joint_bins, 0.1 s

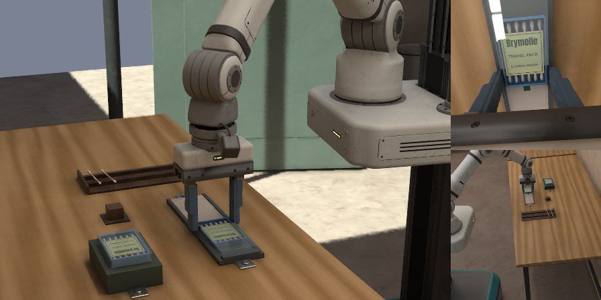R joints -46 50 81 0 49 -53, 497 459 22, 0 0 -100, 99 16 0, 57. Torso joints 484. Camera 701 1487 487, -20 -93 -32, -98 21 0

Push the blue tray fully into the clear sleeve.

131 125 134 128 125 125 131 128
